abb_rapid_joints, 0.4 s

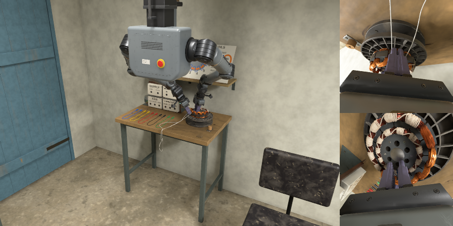R joints 63 10 -98 60 -45 -16 -9, 550 13 110, 21 26 -94, -58 -75 -33, 14. L joints 47 31 -87 85 -29 -30 74, 501 58 97, 37 -33 -87, 67 74 0, 3. Torso joints 596. Base. Camera -1243 -782 869, 80 47 -37, 50 -86 0
T_ROB_R: MoveAbsJ [62.5,9.7,-97.8,60.4,-45.4,-15.6,-9.1], vmax, fine, tool0;
T_ROB_R: g_MoveTo 13.8;
T_ROB_L: MoveAbsJ [47.4,30.9,-87.3,84.7,-29.2,-29.9,74.4], vmax, fine, tool0;
T_ROB_L: g_MoveTo 2.7;
Set_torso [595.9];
Set_base [0.0,0.0,0.0];

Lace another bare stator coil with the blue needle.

T_ROB_R: g_MoveTo 0.0;
T_ROB_L: MoveAbsJ [47.3,31.0,-87.3,84.7,-29.0,-29.7,74.3], vmax, fine, tool0;
T_ROB_L: g_MoveTo 0.0;
Set_base [-0.1,0.0,0.0];
